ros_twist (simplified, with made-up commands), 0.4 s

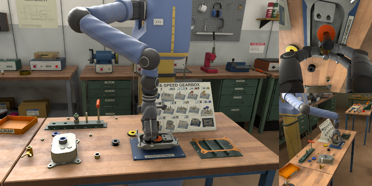R 808 -173 65, 1 0 -100, 99 15 1, 19, tips 0 -24 159, 15 17 160, -15 17 161. Base. Camera 1659 -273 552, -95 6 -31, 6 100 2

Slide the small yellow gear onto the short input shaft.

twist: {linear: {x: 0.000, y: 0.000, z: -0.001}, angular: {x: 0.00, y: 0.00, z: 0.00}}
gripper: {position: 0.034}
thumb: {thumb_x: 0.000, thumb_y: -0.025, thumb_z: 0.002}
index: {index_x: 0.000, index_y: 0.027, index_z: 0.001}
middle: {middle_x: 0.000, middle_y: 0.027, middle_z: 0.001}
cmd_vel: {linear: {x: 0.000, y: 0.000}, angular: {z: 0.000}}
